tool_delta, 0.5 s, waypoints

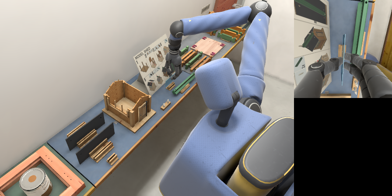R 189 962 1184, 3 100 -3, 78 -5 -63, 0, tips 0 -9 176, 15 9 178, -15 9 178. Base. Camera 1066, 1 70 71, 100 -2 0

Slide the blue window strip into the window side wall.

R331477398501496568500t500525485i500479489m500480490 B500500500
